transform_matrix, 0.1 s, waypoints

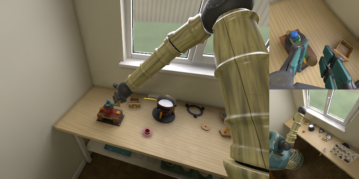R 800 -21 220, 60 19 -78, 27 -96 -3, 38. Base. Camera 137 -16 781, 79 -15 -59, -18 -98 0
matrix: 0.752 0.270 0.602 0.800 0.192 -0.963 0.192 -0.021 0.631 -0.029 -0.775 0.220; gripper: 0.038
base: 0.000 0.000 0.000

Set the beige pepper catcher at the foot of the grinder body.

matrix: 0.752 0.269 0.602 0.803 0.192 -0.963 0.191 -0.024 0.631 -0.028 -0.775 0.248
